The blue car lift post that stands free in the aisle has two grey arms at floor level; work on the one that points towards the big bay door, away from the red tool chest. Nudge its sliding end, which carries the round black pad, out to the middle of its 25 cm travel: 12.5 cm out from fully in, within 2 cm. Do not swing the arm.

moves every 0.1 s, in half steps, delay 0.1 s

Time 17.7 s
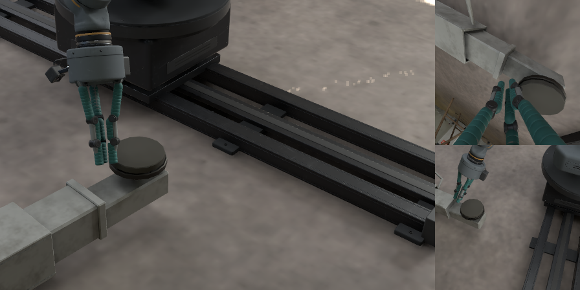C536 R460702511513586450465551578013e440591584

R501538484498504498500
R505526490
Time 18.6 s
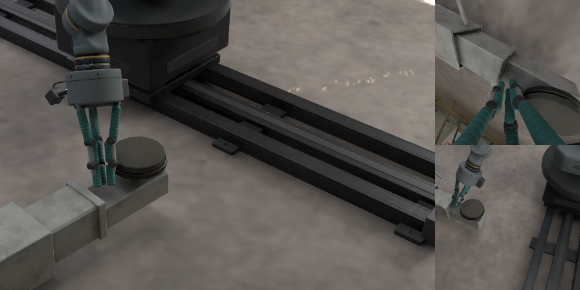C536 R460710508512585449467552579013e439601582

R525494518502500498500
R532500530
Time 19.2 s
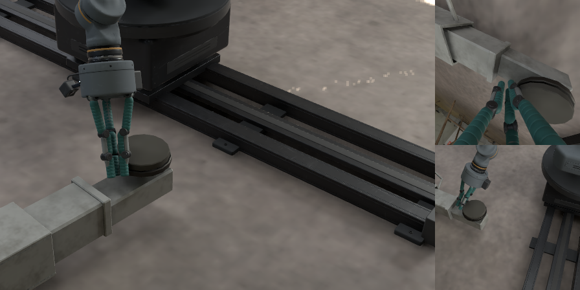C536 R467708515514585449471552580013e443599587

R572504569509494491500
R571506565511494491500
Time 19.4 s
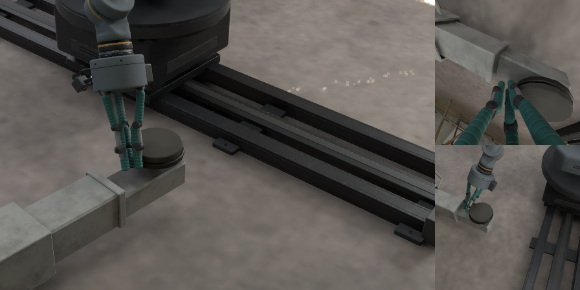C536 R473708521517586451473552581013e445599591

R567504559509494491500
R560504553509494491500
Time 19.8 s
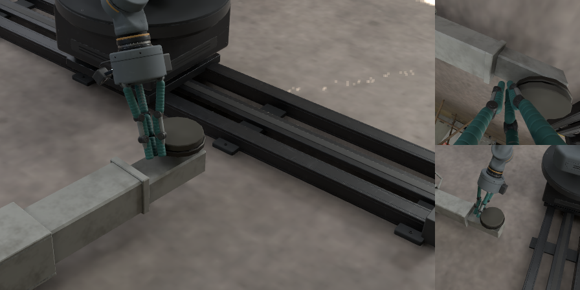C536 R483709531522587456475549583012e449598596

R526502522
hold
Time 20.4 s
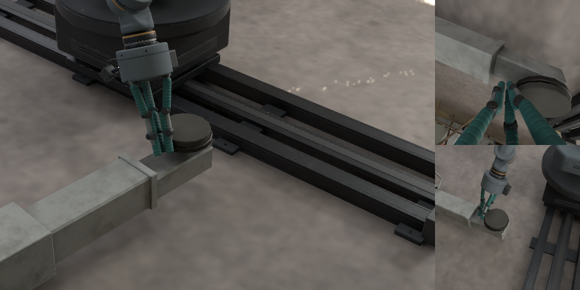C536 R486709534524588458474547584012e450597596

R478450476500500500540
R478434476500500500540
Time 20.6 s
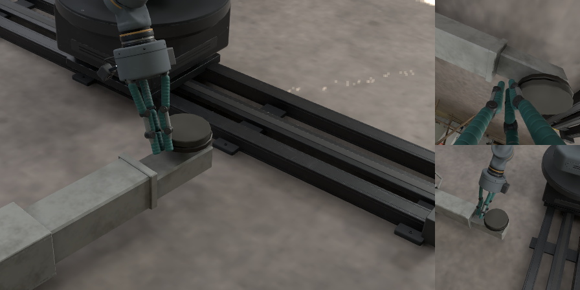C536 R485706532525587458474547584013e449594594

R480424477500500500540
R482426479500500500540
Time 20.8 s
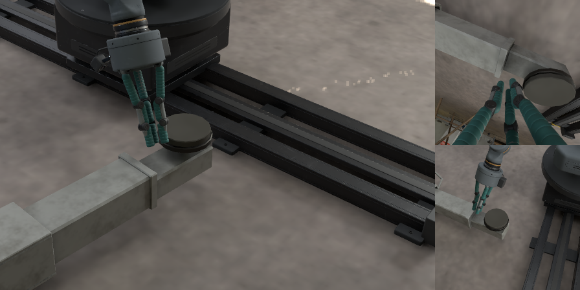C536 R482698529525587458474548584020e447588593

R482436481502500500540
R487452485502500500540
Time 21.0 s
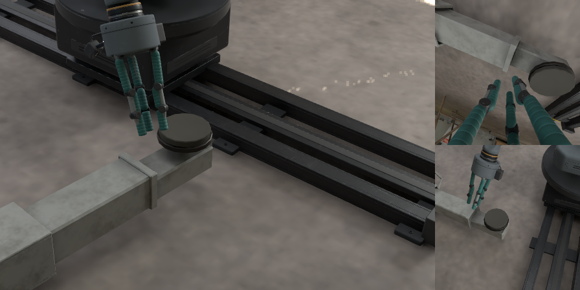C536 R480690527525587458474548584036e445580591

R491468491500500502540
R496484496500500502540
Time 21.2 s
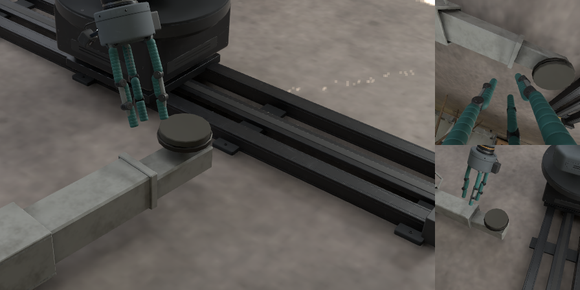C536 R478684525526587459474547584054e444574590

R500494498500500500540
R500500500500500500540
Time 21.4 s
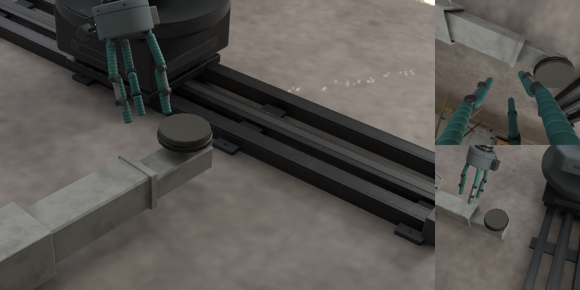C536 R478682525525587459474547584072e444571589

R500500500500500500540
R500500500500500500538
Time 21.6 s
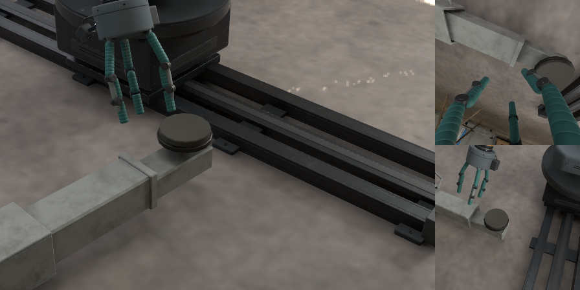C536 R478682525525587459474547584090e444571589

hold
hold
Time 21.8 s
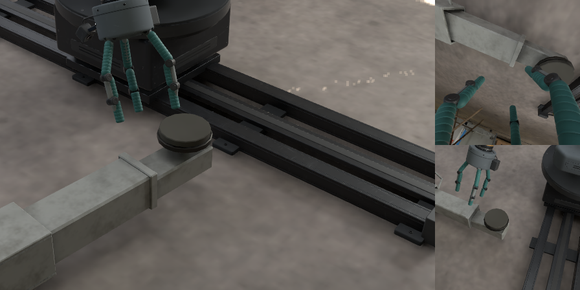C536 R478682525525587459474547584108e444571589

hold
hold
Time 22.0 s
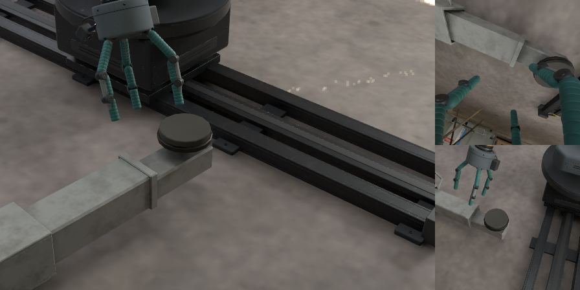C536 R478682525525587459474547584125e444571589

hold
hold
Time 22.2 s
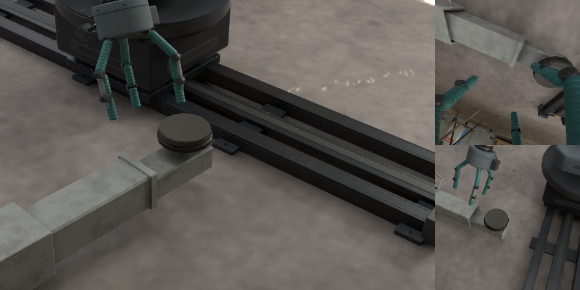C536 R478682525525587459474547584128e444571589

hold
hold
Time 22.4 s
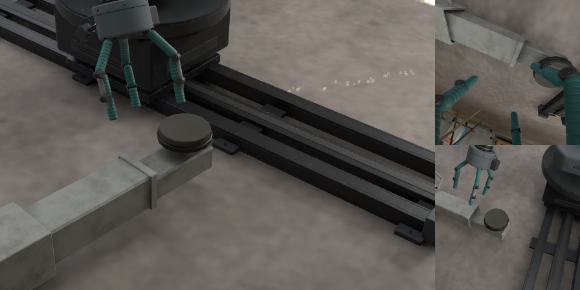C536 R478682525525587459474547584128e444571589

hold
hold
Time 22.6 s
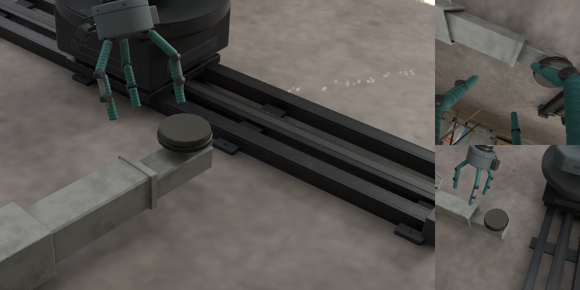C536 R478682525525587459474547584128e444571589

hold
hold
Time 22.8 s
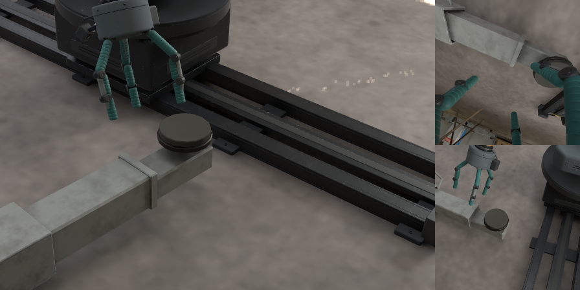C536 R478682525525587459474547584128e444571589

done
